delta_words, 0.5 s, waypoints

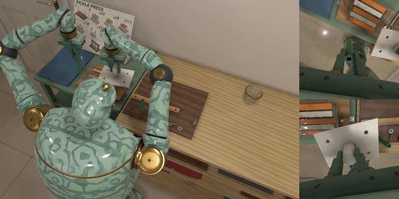R -149 869 816, 0 100 -1, 98 0 -22, 27. L -332 804 843, -1 100 -1, 98 0 -22, 19. Base. Camera 1123, 2 81 59, 100 -2 0

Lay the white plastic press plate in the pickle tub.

R up 1 close 27 L right 0 close 19 B505585458
